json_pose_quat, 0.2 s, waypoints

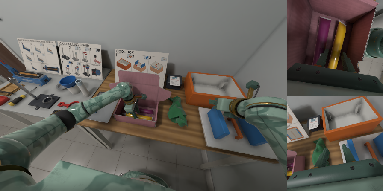R 496 -279 217, 71 1 -71, 0 -100 -1, 45. L 457 121 38, -10 -29 -95, -99 0 10, 42. Base. Head 11 49. Camera 152 15 588, 65 13 -75, 20 -98 0
{"right": {"position": [0.496, -0.279, 0.217], "rotation": [0.003, -0.924, 0.000, -0.383], "gripper": 0.045}, "left": {"position": [0.457, 0.121, 0.038], "rotation": [0.140, 0.702, -0.695, 0.068], "gripper": 0.042}, "base": [0.000, 0.000, 0.000], "head": [0.199, 0.849]}

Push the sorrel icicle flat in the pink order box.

{"right": {"position": [0.496, -0.278, 0.217]}, "left": {"position": [0.460, 0.130, 0.066], "rotation": [0.141, 0.702, -0.694, 0.068]}}
